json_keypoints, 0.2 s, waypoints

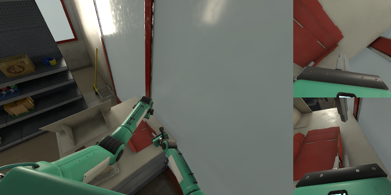R 609 61 18, 62 53 -58, 68 -73 6, 3. L 719 129 68, 17 -3 -98, 98 -9 17, 0. Base. Head 12 44. Camera 136 17 864, 70 15 -70, 21 -98 0
{"right": {"points": [534.6, -2.3, 87.7, 601.1, 69.6, 17.4, 616.5, 53.0, 18.7]}, "left": {"points": [698.5, 132.5, 186.2, 728.8, 127.8, 69.7, 709.2, 129.6, 66.3]}, "base": [0.0, 0.0, 0.000], "head": [0.210, 0.769]}

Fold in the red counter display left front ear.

{"right": {"points": [534.1, -2.4, 84.7, 601.8, 68.2, 14.5, 615.4, 53.5, 15.6]}, "left": {"points": [695.7, 133.9, 151.1, 725.9, 130.3, 34.6, 706.2, 130.6, 31.2]}, "base": [0.0, 0.1, 0.000]}
